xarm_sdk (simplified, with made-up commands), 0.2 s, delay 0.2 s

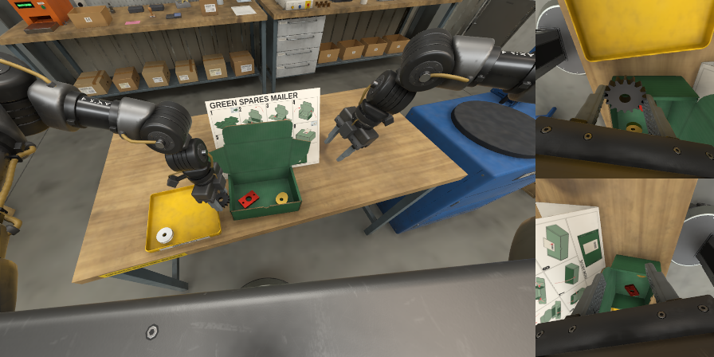R 517 -254 211, 12 29 -95, -90 -37 -22, 60. L 425 118 110, -4 -17 -98, 98 -18 0, 55. Base. Head -5 55. Camera 122 -6 642, 57 -5 -82, -9 -100 0
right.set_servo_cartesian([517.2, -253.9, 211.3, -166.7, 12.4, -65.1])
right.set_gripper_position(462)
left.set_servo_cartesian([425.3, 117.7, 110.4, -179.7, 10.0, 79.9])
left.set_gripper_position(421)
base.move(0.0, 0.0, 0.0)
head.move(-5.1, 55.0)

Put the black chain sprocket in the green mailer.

right.set_servo_cartesian([517.1, -254.0, 211.6, -166.7, 12.4, -65.1])
left.set_servo_cartesian([454.6, 67.2, 117.1, -180.0, 9.9, 105.9])
left.set_gripper_position(342)
head.move(-5.0, 55.0)
